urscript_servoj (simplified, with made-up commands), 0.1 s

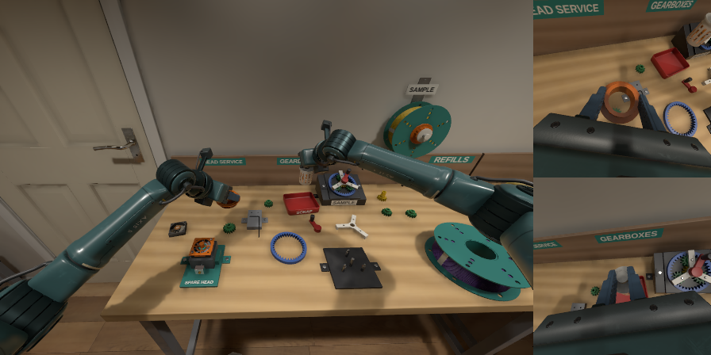R joints 79 44 -75 89 -133 59 48, 674 -234 1006, 77 4 -64, 5 -100 0, 19. L joints 56 22 -49 92 -135 70 14, 607 39 955, 57 -42 -70, -59 -81 -1, 56. Torso joints 371. Base. Camera 118 -13 1321, 84 -12 -54, -14 -99 0
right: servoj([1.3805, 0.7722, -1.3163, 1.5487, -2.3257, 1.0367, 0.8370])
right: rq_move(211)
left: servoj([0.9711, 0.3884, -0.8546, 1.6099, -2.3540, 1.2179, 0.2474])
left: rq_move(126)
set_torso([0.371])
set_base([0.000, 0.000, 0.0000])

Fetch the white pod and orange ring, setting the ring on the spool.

right: servoj([1.3806, 0.7724, -1.3161, 1.5500, -2.3262, 1.0375, 0.8377])
right: rq_move(255)
left: servoj([0.9708, 0.3893, -0.8543, 1.6118, -2.3543, 1.2179, 0.2480])
left: rq_move(155)
set_base([-0.003, -0.031, -0.0821])
